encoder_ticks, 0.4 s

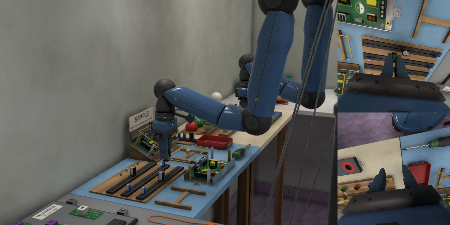R joints 17 -6 120 0 -114 -23, 370 -305 119, 0 0 -100, -9 100 0, 45. L joints 3 2 106 0 -109 1, 444 239 95, 0 1 -100, -7 100 1, 12. Torso joints 750. Base. Camera -392 1637 650, 49 -84 -24, -86 -50 -1
2244,1978,3411,2050,754,1792,45,2087,2074,3257,2044,813,2056,12,750,0,0,2048

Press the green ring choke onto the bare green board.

2245,1978,3411,2050,755,1792,45,1919,2020,3316,2052,806,2233,0,750,0,0,2048
